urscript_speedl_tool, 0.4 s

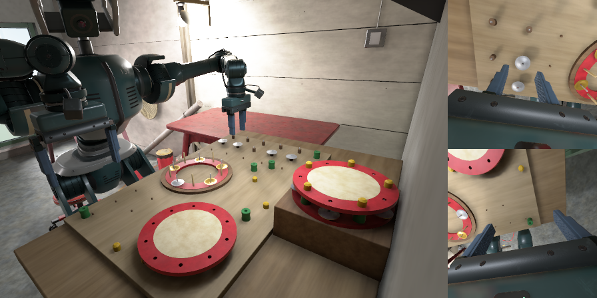R -284 212 432, 0 100 0, -64 0 -77, 110. L 35 288 845, 0 100 -1, -64 0 -77, 50. Base. Camera 376, -2 40 92, 100 5 0

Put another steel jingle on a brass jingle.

speedl(in_tool([0.000, 0.000, 0.000, 0.00, 0.00, 0.00]), a=5) # right
rq_move(0) # right
speedl(in_tool([-0.001, -0.001, 0.039, 0.00, 0.00, 0.00]), a=5) # left
rq_move(140) # left
set_base([0.000, 0.000, 0.000])
